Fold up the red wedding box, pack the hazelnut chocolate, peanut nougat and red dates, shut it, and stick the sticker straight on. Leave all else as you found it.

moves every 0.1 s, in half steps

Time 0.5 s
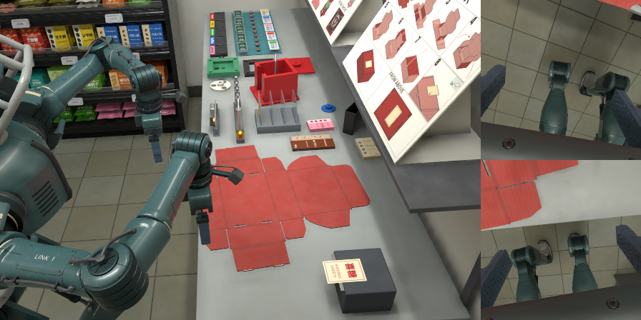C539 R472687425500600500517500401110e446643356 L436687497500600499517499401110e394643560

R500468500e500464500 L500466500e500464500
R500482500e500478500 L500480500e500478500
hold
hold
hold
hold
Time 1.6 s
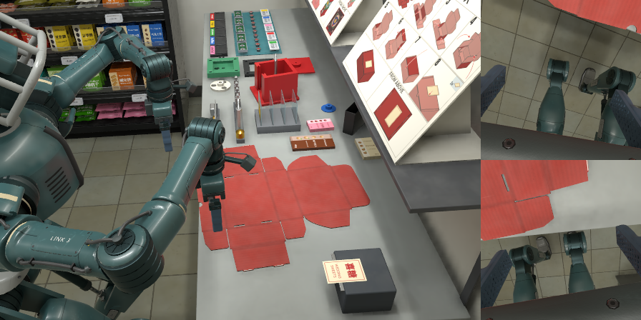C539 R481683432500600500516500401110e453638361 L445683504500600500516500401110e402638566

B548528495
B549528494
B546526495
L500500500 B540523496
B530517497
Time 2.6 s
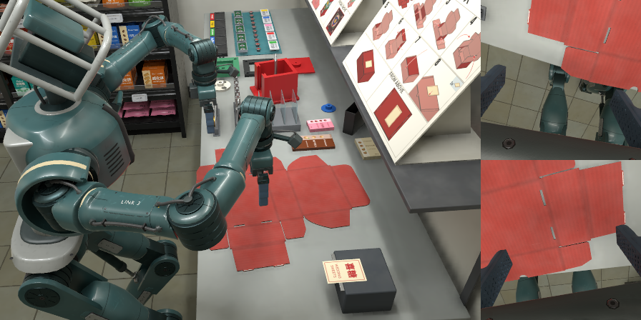C539 R505683449500600500514500401110e477638381 L471683523500600499514499401110e431638587

hold
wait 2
R498500501
R496500505504502502500
R492500513509506503500
R487500520514512507500e497502492
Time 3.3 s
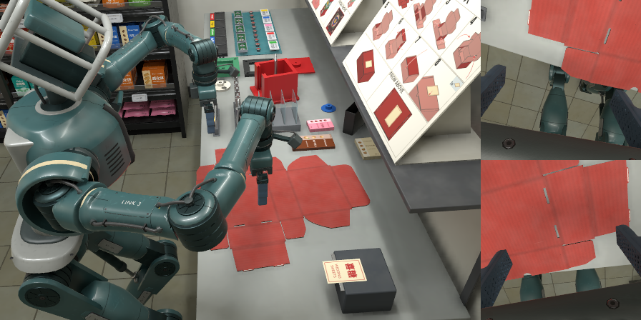C539 R505683451499600503512503401110e477638380 L471683523500600499514499401110e431638587

R483500528519516511500e496500491
R477496534523520513500e495500489
R473492542528524517500e495500489
R469484547532528522500e493504483
R468476553536534529500e492504481
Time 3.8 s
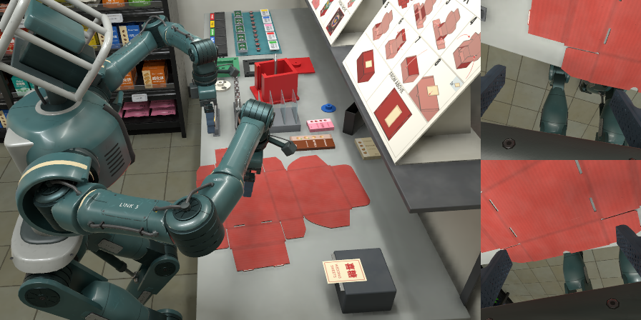C539 R498681461488595528489527404110e476638377 L471683523500600499514499401110e431638587

R468468557539538534500e491504479
R469456559541542540500e490504478
R469444559541548547500e490506478
R477432556542552556500e488508474
R489418553545554564500e487510473
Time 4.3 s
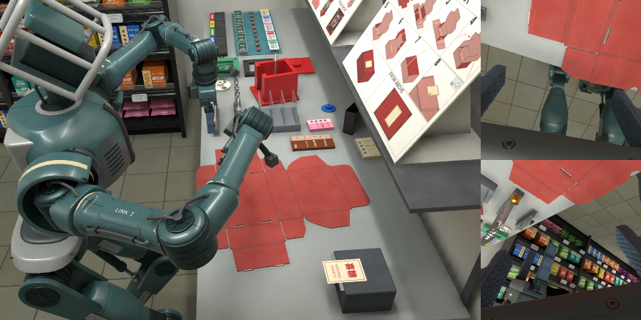C539 R491670476477572565444544430110e473639371 L471683523500600499514499401110e431638587

R503408544545558571500e485512469
R517402532543558579500e483506471
R533402521543558587500e483510471
R550404507545558593500e482512469
R565412490544558598500e481510472
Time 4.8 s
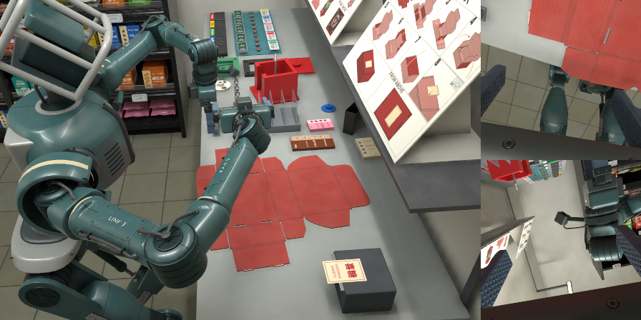C539 R495644485489522597401500488110e469641364 L471683523500600499514499401110e431637587

R580428476544556605500e481506474
R592446461546554609500
R598470445547554610500
R596496431548554612500
R589526424546554613500
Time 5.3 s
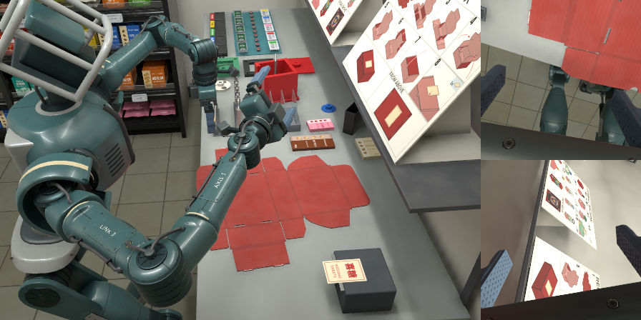C539 R521630472544491589461408510110e463643357 L471683523500600499514499401110e431638587

R578554419545552612500
R560576417543554608500
R541594413539556606500
R515606413536556601500
R490614416530556595500e480502480
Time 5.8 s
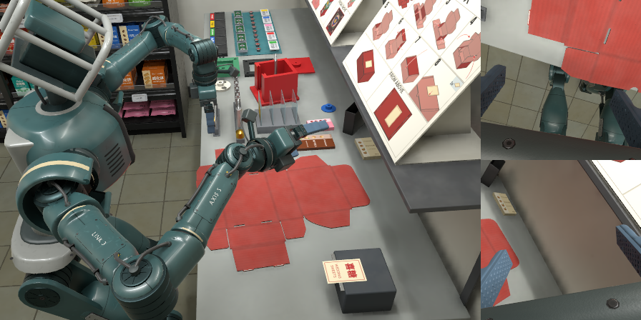C539 R535652449578526557552423464110e458645351 L471683523500600499514499401110e431638587

R467616418525558592500e481498482
R447612424520558588500e484500487
R432604430513554580500e484502487
R420590433506552575500
R411576439502548568500
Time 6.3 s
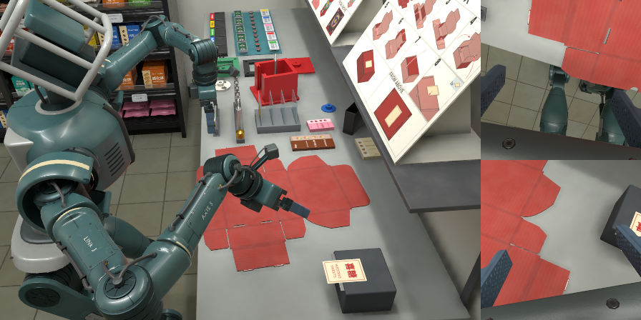C539 R519681428559576527559483421110e452646347 L471683523500600499514499401110e431638587

R409564445498544562500
R409552450494540557500
R414538457492536549500
R420526462490530543500
R430516467490524535500
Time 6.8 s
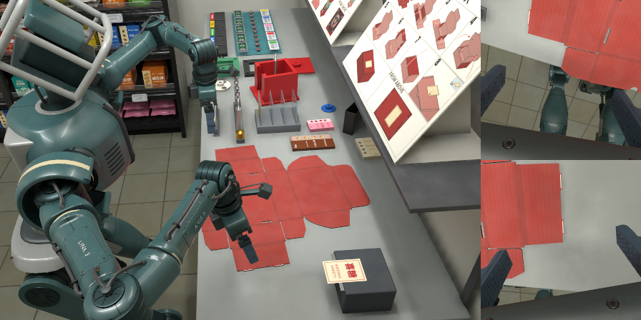C539 R494694415521597509529502404110e449647344 L471683523500600499514499401110e431638587

R442510471491520530500
R451506477492516524500
R463504484492510517500
R476502489493506512500
R488502493497504507500
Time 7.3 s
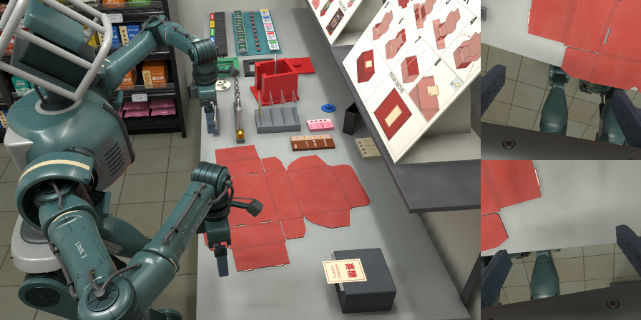C539 R482696410502600501516500401110e447647343 L471683523500600499514499401110e431638587

hold
R500500500
hold
hold
R502506521498500501460 L494522502500500500460
R502512542499500503460 L487544502500500500460
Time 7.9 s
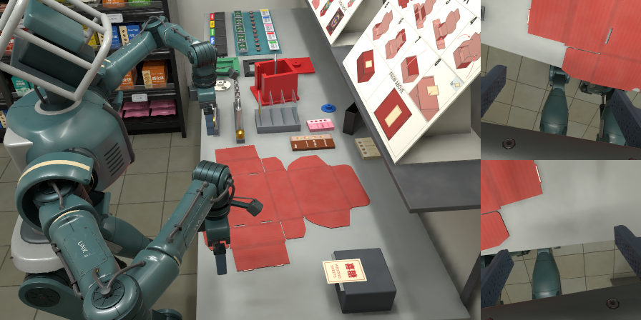C539 R481697413499600500515500401102e449647344 L470686523500600500514500401104e431638587

R503516551501500504460 L485552503501498502460
R502518549499500503460e543492536 L485550503501498502460
R495524544500500500460e535496532 L485554503500500500460
R492530542501500497460 L487556502500500500460
R490536540501498497460 L487556502500500500460
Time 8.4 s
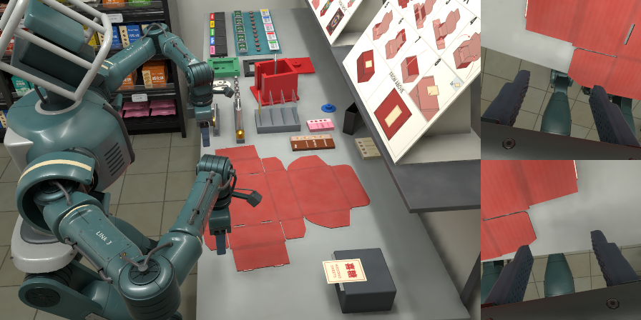C539 R481703425499600499515500401057e460647353 L466701524499600500515500401059e429645589

R490538535501498497460 L487554502502500499460
R493534522501500497460 L492546503501500497460
R498530508502500499460 L496534501499500498460
R499528503502500499465 L498530501500500500464
R498530501 L500532500
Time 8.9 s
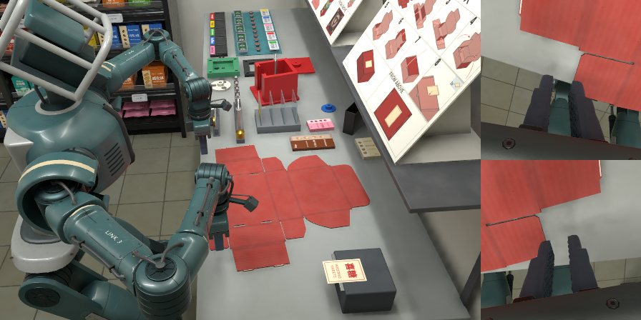C539 R480712429500600500515500401012e464651357 L464712524500600500515500401014e428650590

R499542498 L499542503
R501552494 L497552507e497516499
R501548494 L501548504e500510500
R502536499 L501536502e502512499
R500520500 L500520500
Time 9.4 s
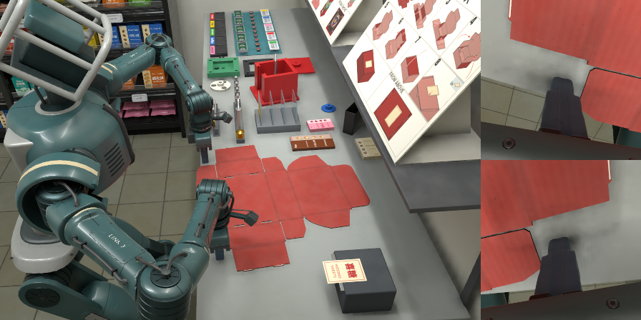C539 R480722429500600500515500401000e463656357 L464723525500600500515500401000e428654590

hold
hold
R497508509 L503506493
R495502518 L504502488
R494502523501500502500 L505502482
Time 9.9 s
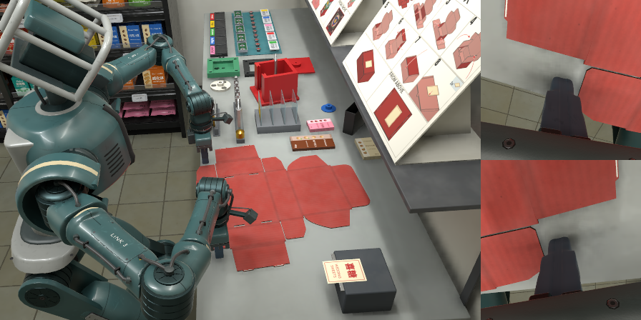C539 R479722431500600499515499401000e465656358 L464722524500600501515501401000e429654590

R497502517e512494514 L504502485
R497502514 L504502485
R499500513 L504500488
R498498508 L503498493
R501494504 L501492497
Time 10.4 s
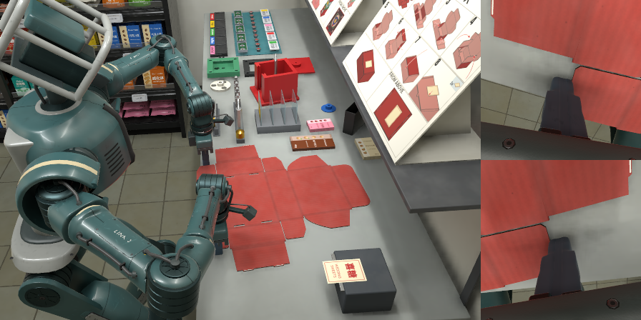C539 R479722433500600499515499401000e467655360 L465722521500600501515501401000e432654588

R501484504 L499484496
R499476506 L500476493
R498470508 L503470491
R497466514 L503466486
R497464521 L504464481
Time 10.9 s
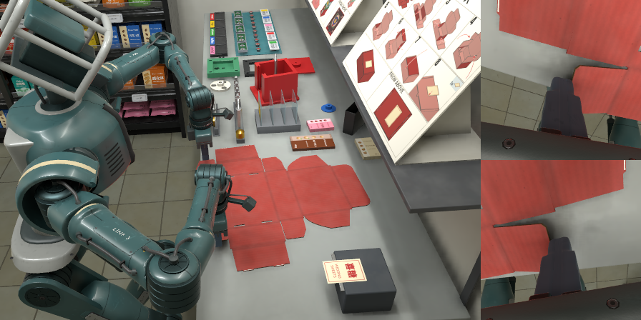C539 R479715434500600499515499401000e467653361 L465715520500600501515501401000e432652587

R496466527503500501500 L504466473497500499500
R494472538510500501500 L506472462489500498500
R492480549518500502500 L508480451482500498500
R489490560528498506500 L512490442473500496500
R492498560533500507500 L512498442467500493500
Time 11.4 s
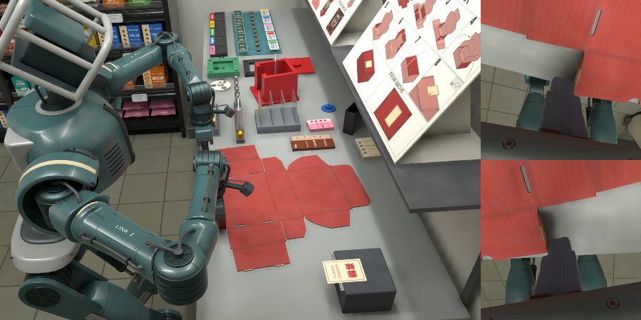C539 R477709444498599511515511402000e470652364 L467709510501599489515489402000e436651585

R492506556538500506500 L508506444464500493500
R493516550538500506500e486526483 L507516450462500494500
R493524543535500506500 L508526458465500494500
R494528535531500503500 L508532466470500494500
R496530527521500503500 L506532472479500494500
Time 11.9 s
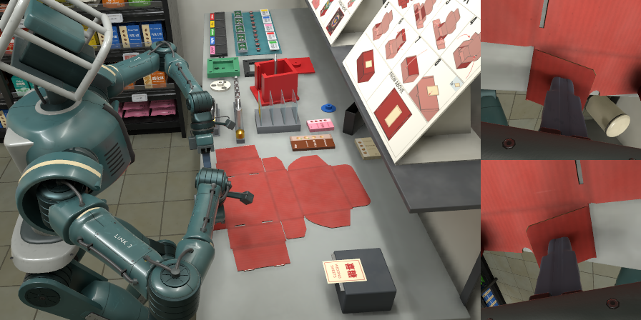C539 R475715458494590544514544411000e467660361 L469715496507590456514455412000e432659588

R496528519511500502500 L502528482489500498500e501512497
R498522511 L502522489
R497516507 L503514493
L501508497
R500502500 L500502500
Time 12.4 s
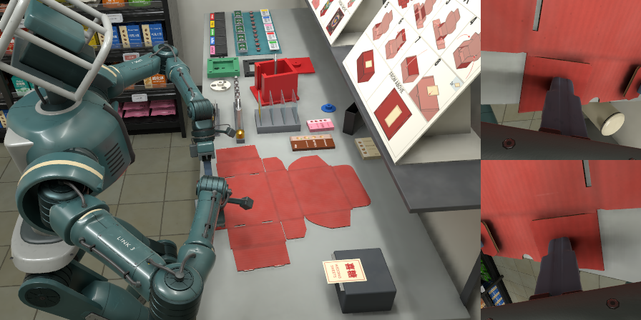C539 R475719461493588546514547413000e467663361 L469719494507588453513453413000e432662587

R502484492496500501500 L498484508504500499500
R504468481490500499500 L496466519510500501500
R506458462481500496500 L493456536521500503500
R509458448470500494500 L491458552530500506500
R511470437462500494500 L489470563536500507500
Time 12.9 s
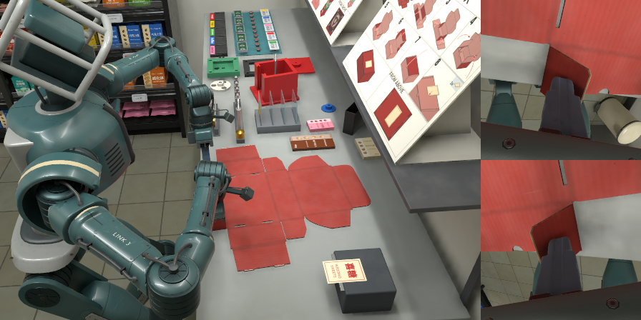C539 R476710451496595530514530406000e467657361 L468710503505595470514470406000e432655588

R520484432460500493500e506462506 L494484571539500508500e503482501
R558492435468500495500e505478504 L531490580533500507500e505474497
R599492446476500497500e507482510 L574492583523500506500e512474492
R622502467480500499500e525488534 L604502570519500504500e532488476
R630514490482500498500e536492555 L619514553517500503500e552498463
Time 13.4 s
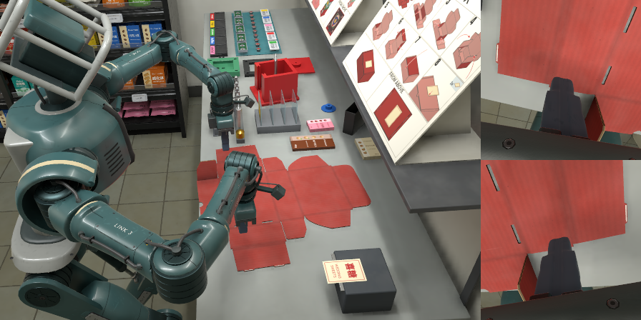C539 R495708438498600506515507401000e470650364 L482708521501600493515493401000e435649585

R633522501488500496500 L625520544514500503500e558506454
R629522503493500497500 L621522542e554508452
R616520502 L608520536e548510454
R596520504 L589520530502500499500e542514458
R555534504 L553534515e526516471
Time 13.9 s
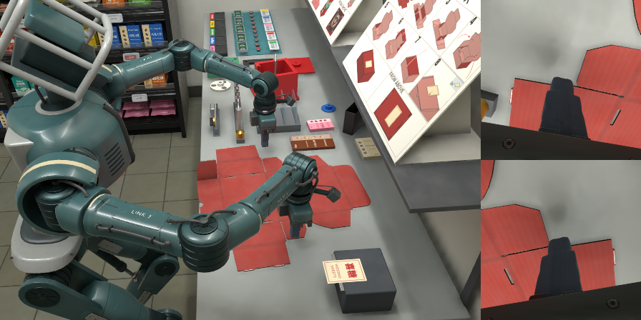C539 R529714437499600500515500401000e479652381 L514714532499600500515500401000e449652573

R519550504 L518550502
R502548503 L503548498
R499536503 L501536497
R501520502 L499520498
hold
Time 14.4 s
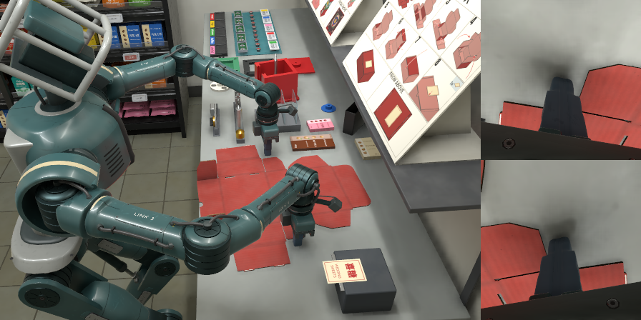C539 R529722438500600500515500401000e480657383 L515723532501600500515500401000e451656571

hold
R502506503 L504504495
R503502505 L508502490
R504502509500500500500 L510502486500502500500
R501502512 L507502486
R499502513 L504502488
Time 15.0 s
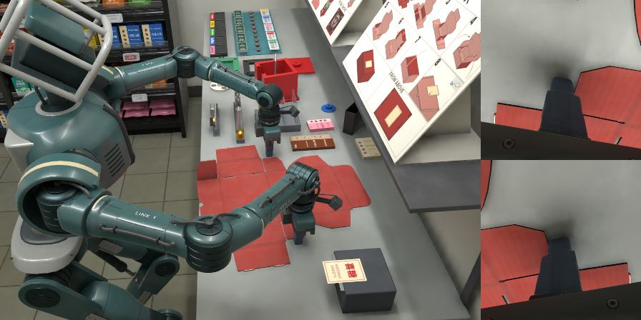C539 R530722439500600500514500401000e480657385 L516723530500600500515500401000e452656569

R499500510 L502500489
R499498506 L500498493
R499492503 L501492494
R499484506 L501484494
R497476507 L501476494
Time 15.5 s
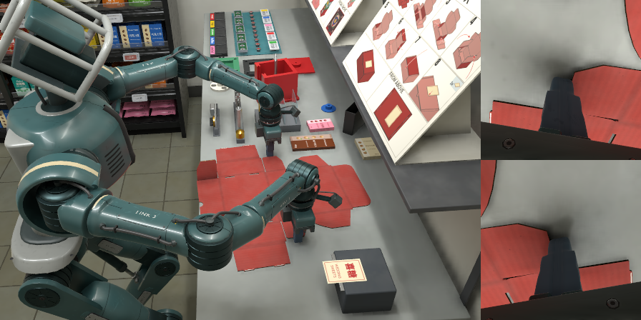C539 R530721440500600499514499401000e480657385 L516721529500600501515501401000e453655568

R498470511e503478505 L501472490
R498466516 L502466484
R497464521 L504464478
R494464528503500501500 L505464471497500499500
R494472538510500501500 L506472462490500499500
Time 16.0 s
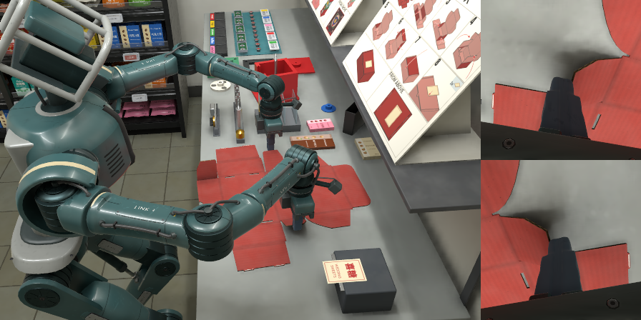C539 R529712444500600499514499401000e481652387 L517712525500600501515501401000e454652567

R492480549518498502500 L508480451482502498500e506492491
R489492560528498506500 L511492440472502494500e502506499
R490500562533500507500 L511502440465500494500e496524505
R492506556536500507500 L508508444462500494500e492530510
R493514550538500506500 L510516450464500493500
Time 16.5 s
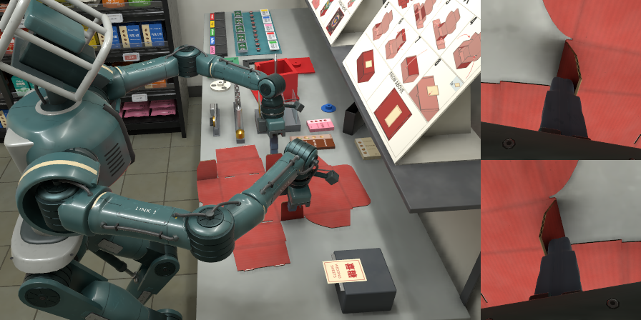C539 R527709458496597524515525404000e481655388 L519710511504597475514475404000e454655566

R493524543535502506500 L508526458467500493500
R494530535531500503500 L507530467471498495500
R496532527521500503500 L504532473479500497500
R498528518510500501500 L504530481489500498500
R499522513503500501500 L503522486
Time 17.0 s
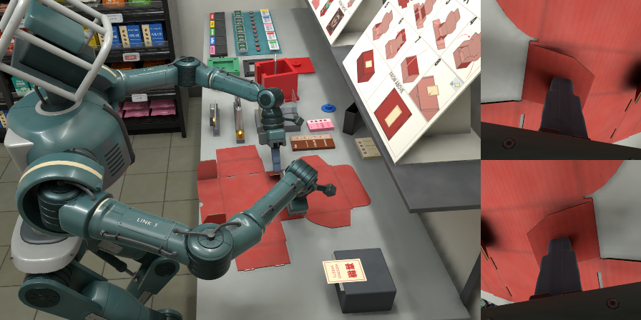C539 R526716467493589546513546412000e480665386 L520717502507589454513454412000e452664567

R498516508 L500514493
L499510496
R500500500 L500502500
R502484492497500499500 L498484508504500502500
R504468481492500498500 L497466521511500502500
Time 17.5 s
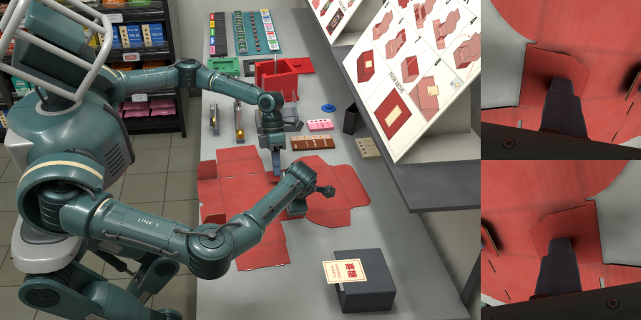C539 R526718468493589546513546412000e480665386 L520719501507588454513453413000e452664567

R506458462479500497500 L494456538521500503500
R508458447468500495500 L491456552529500505500
R510470436462500494500 L489470563536500507500
R507486431462500494500 L483484569539500505500e499458506
R482492430471500495500e493468471 L460490560532498491500e472466540
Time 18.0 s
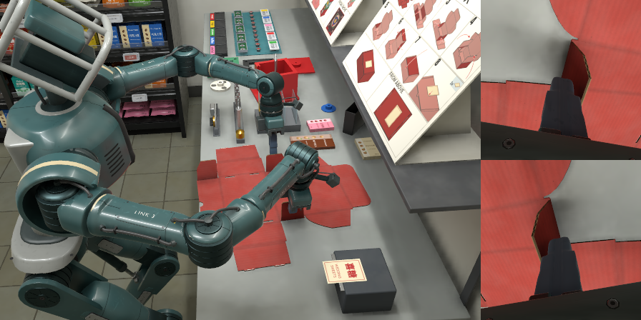C539 R527709455497597522514522404000e480655385 L518709514504597478514477404000e453654568

R455490432479500497500e482472447 L435490550525498476500e440474569
R444494427482500498500 L420496553524498467500
R450508413482500498500 L421506565524496465500
R457518406486500497500 L421516572519498471500
R462522403492500498500 L421520576511500483500
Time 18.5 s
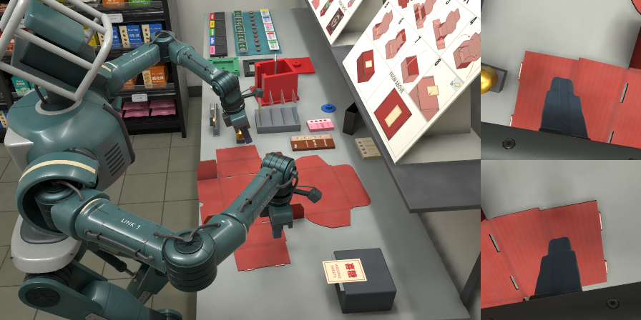C539 R514709431501600502514502401000e472651368 L498710533531595503514498401000e431650589

R467520411496500501500 L431518570506500494500
R472518425 L441518559
R481528450e470504465 L461528538
R491546479e491506489 L484544515
R499550498e503512505 L498550504e506506498
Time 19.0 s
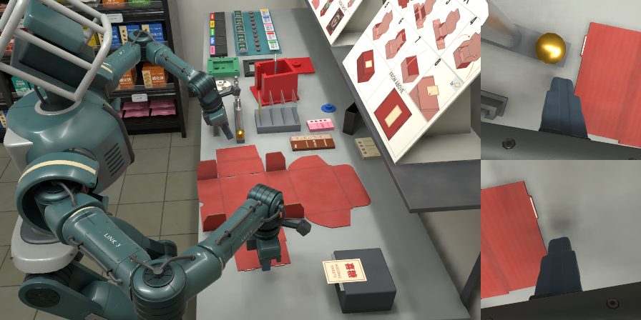C539 R508717414500600500515500401000e462653355 L485717546534594505514500401000e413654597

R501540504e504516507 L502542499e511502498
R499524503 L501524497e506504498
hold
R500508500
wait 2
R499506503 L498508497
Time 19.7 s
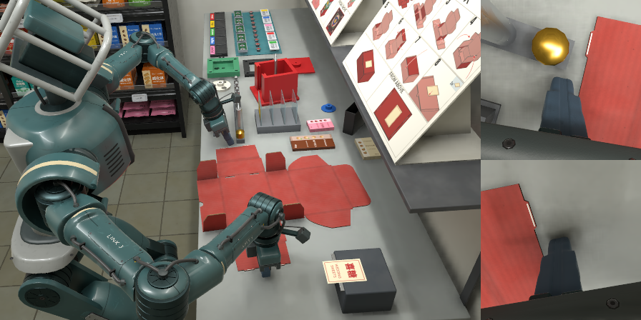C539 R508722415500600500515500401000e463655356 L485722546535594505514500401000e414654596

R500502507 L497502495
R501502512 L496502491
R498502516 L498500487
R498502516 L500500486
R497500514 L504500488
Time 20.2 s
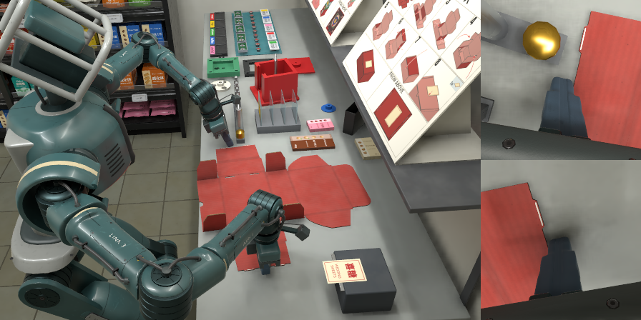C539 R508722417500600499514499401000e464655357 L485722544534594505514500401000e415654596

R499498510 L503498493
R501494504 L502494496
R501486504 L501486494
R499476506 L500476493
R498466511503498501500 L501466487497500499500
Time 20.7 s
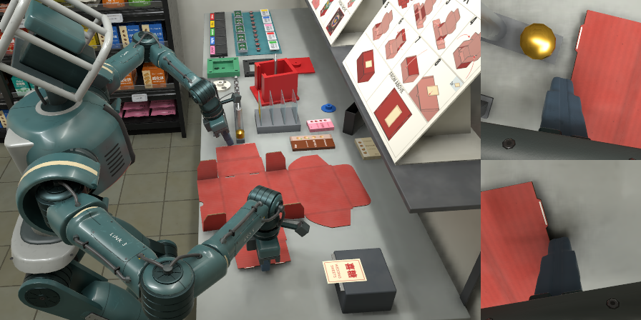C539 R508721418500600499514499401000e465655358 L485720544534594506515501401000e416654596

R497460517508498502500 L503460483492502498500
R497456524513500501500 L505458475489504498500
R495456529514500503500 L505456471486506497500
R496466527511498502500 L504466473489506498500
R497482517 L503482483
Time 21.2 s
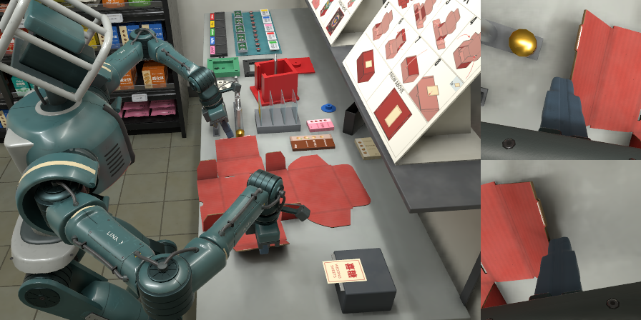C539 R507709423499600507515507401000e465652358 L485708539535594498512493401000e415651596

R500506500500500500500 L502506499500500500500
R502534484494500499500 L499534517506496501500
R504548478490500499500e500504500 L497548524510496501500
R502546482490500499500e502504503 L496546519510498501500
R503532486494500499500 L497532514506498501500
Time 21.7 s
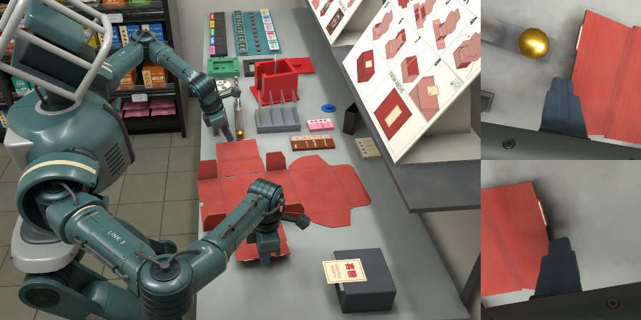C539 R508717419500600501515501401000e465653358 L485716543534594505514500401000e416653596

R502518484 L497518517
R503512486 L497512514
R501520494 L499520506
R499520503 L501520494
R498510511 L503510486
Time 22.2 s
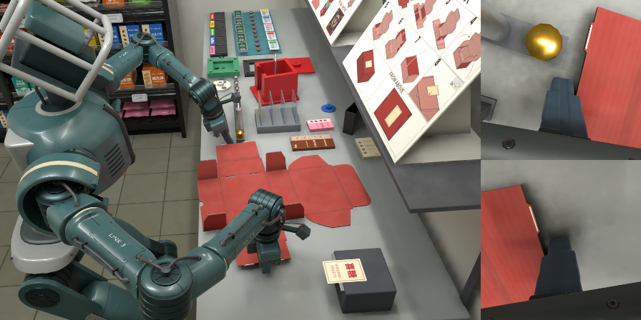C539 R508722417500600500515500401000e464655357 L485721545534594505515500401000e415655596

R498492516 L502492484
R497476514 L501476487e509484499
R496458519504498499500 L504458481494502499500
R494446528510498501500 L506446472490504499500
R493432540514500503500 L507432460484506506500
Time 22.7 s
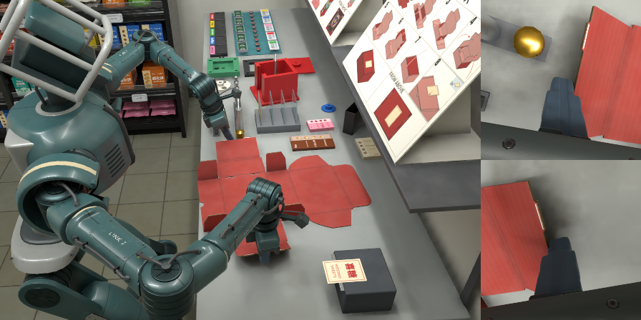C539 R507716420500600502515502401000e465653358 L485715541534594503515498401000e417652595

R491422552517500503500 L508424447481506515500
R491438544514500503500 L508440454483504514500
R496472522 L504472478
R499494506503500501500 L501492494
R501498502
